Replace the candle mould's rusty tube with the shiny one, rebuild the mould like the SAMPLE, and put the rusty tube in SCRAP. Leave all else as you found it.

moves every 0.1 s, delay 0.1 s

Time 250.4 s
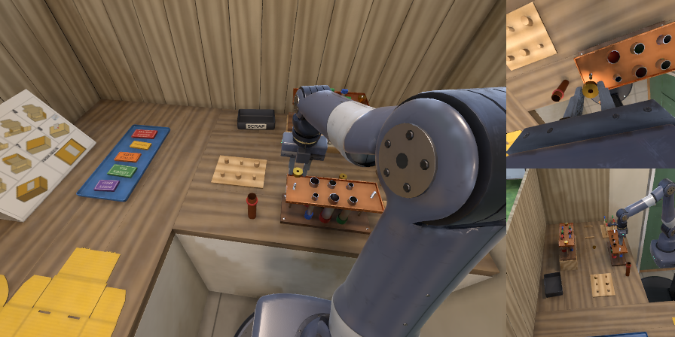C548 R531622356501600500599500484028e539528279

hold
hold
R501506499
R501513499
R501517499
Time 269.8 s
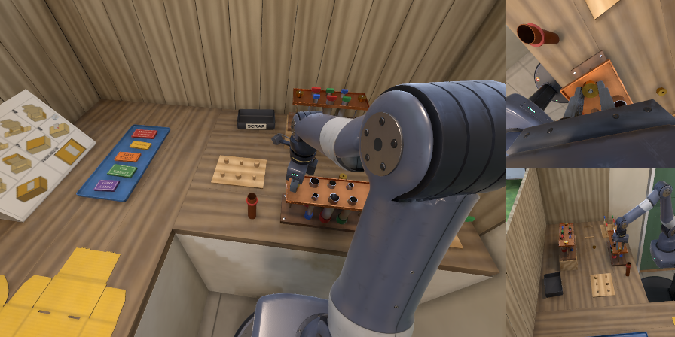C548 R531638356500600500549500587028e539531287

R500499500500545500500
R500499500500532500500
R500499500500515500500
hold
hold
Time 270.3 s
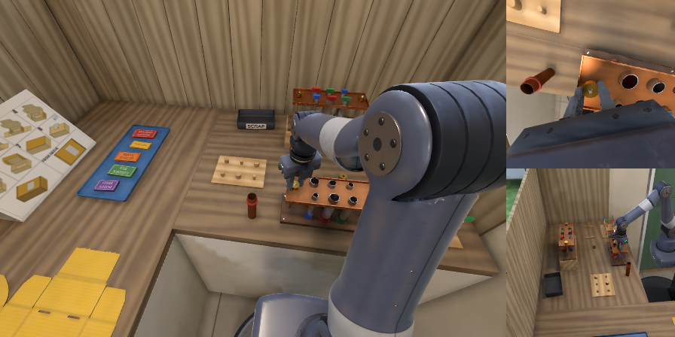C548 R531638356500600500593500536028e538531287

R500499500500499500514
R500499500500499500508
hold
R501500499
R501500499500497500500
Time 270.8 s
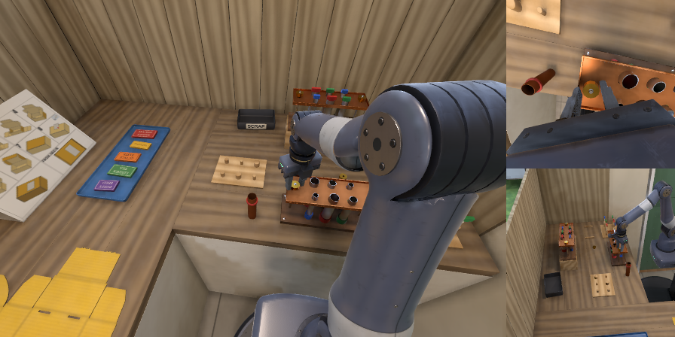C548 R531638356500600500593500536036e539531287

R501500499500482500500
R501499499500465500500
R500499499500452501500
R500499499500445501500
R501500500500444500500
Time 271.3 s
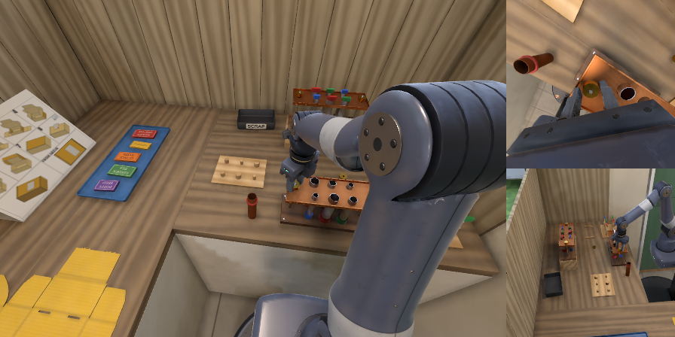C548 R531638356500600500575500567036e539531287

R501500500500444500500
R500500499500443500500
R500499499500443500500
R501499499500443500500
R501499500500442500500
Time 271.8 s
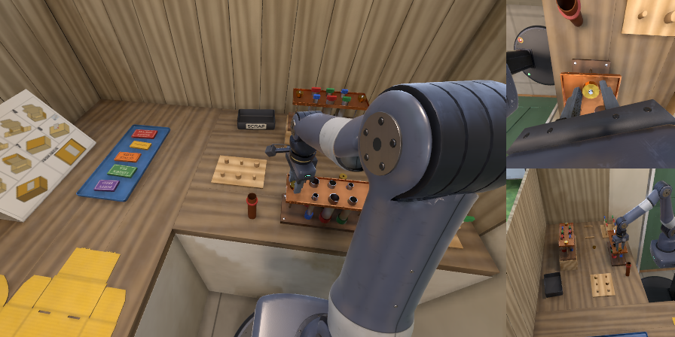C548 R531638356500600500469500595036e539531287

R501500500500443500500
R500500499500443500500
R500500499500444500500
R501499499500443500500
R501499499500442500500
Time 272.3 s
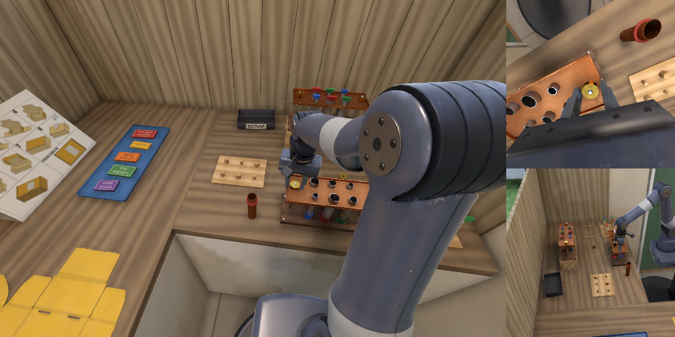C548 R531638356500600500402500518036e539531287

R501499499500443500500
R500500500500444500500
R500500500500444500500
R501500499500442500500
R501499499500443500500
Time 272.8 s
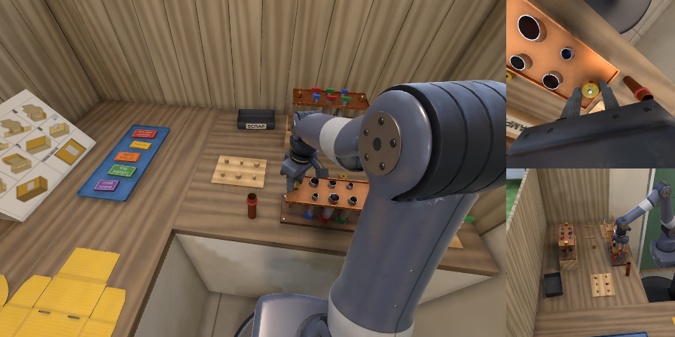C548 R531638356500600500437500422036e539531287

R501499499500442500500
R500499499500443500500
R500500499500443500500
R501500500500443500500
R501499500500443500500
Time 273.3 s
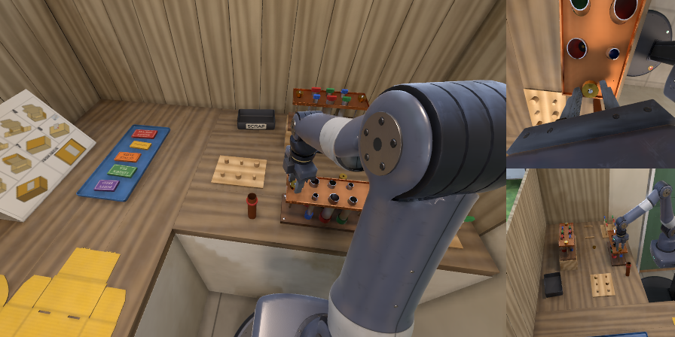C548 R531638356500600500539500408036e539531287

R501499499500445500500
R500499499500451500500
R500500499500460500500
R501500500500476500500
hold
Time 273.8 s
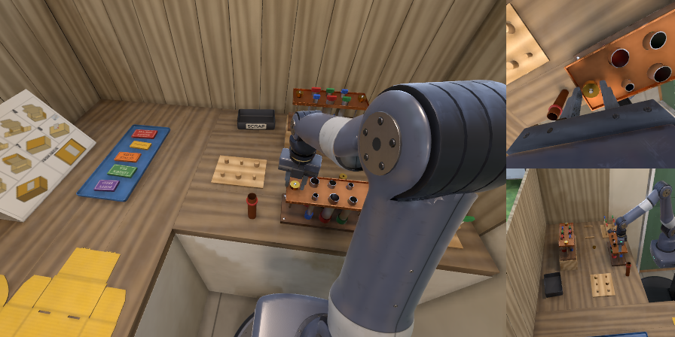C548 R531638356500600500597500477036e538531287

hold
R500499499
hold
hold
R501500499500500500484
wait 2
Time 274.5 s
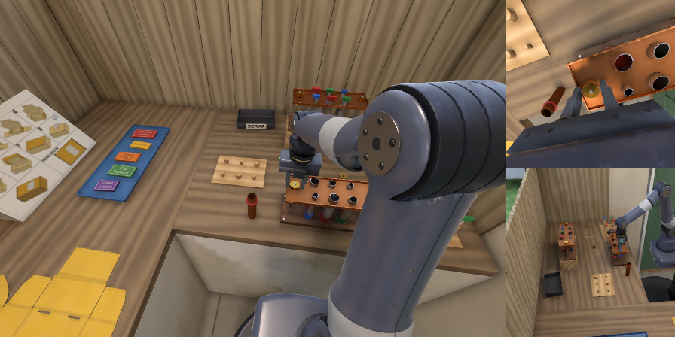C548 R531638356500600500599500484036e538531287

hold
hold
hold
R500499500501510501500
R500499500501527501500
R500499500500542500500
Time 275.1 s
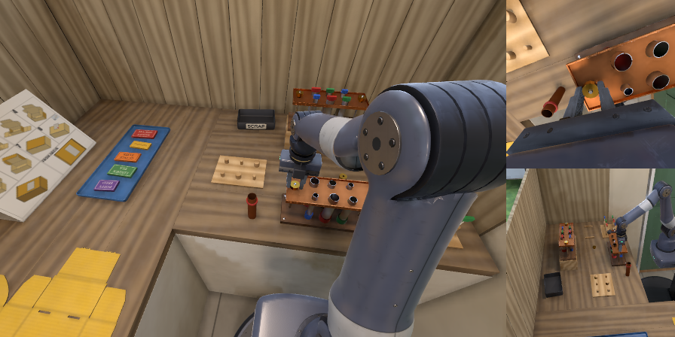C548 R531638356500600500598500479028e539531287

R500499500500552500500
R500499499500557500500
R500499499500557500500
R500499499500556500500
R500499499500557500500
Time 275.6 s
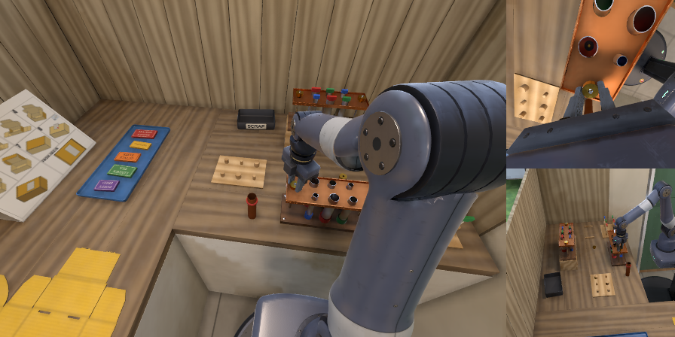C548 R531638356500600500550500414028e539531287

R500499499500558500500
R500499499500557500500
R500499499500557500500
R500499499500556500500
R500499499500557500500
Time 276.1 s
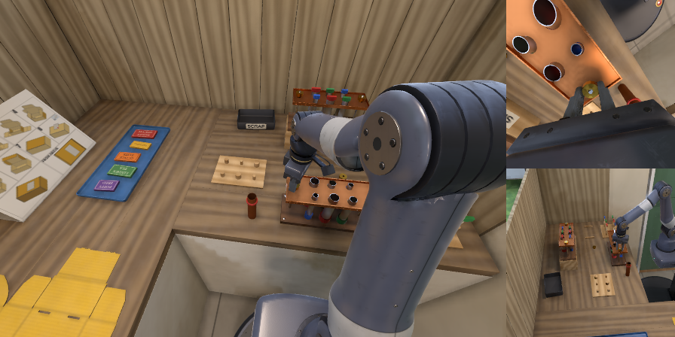C548 R531638356500600500439500420028e539531287

R500499499500557500500
R500499499500558500500
R500499499500557500500
R500499499500558500500
R500499499500557500500
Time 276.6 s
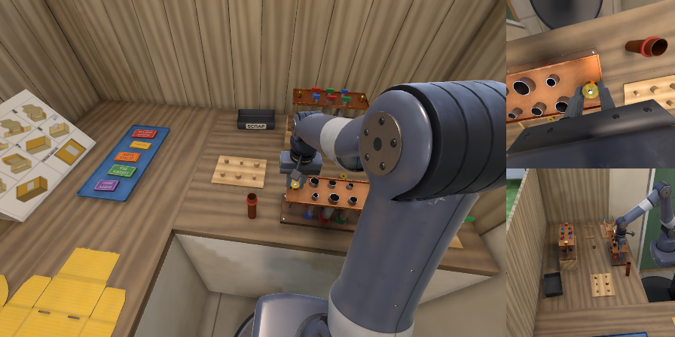C548 R531638356500600500401500515028e539531287

R500499499500558500500
R500499499500558500500
R500499499500557500500
R500499499499556500500
R500499499499556500500
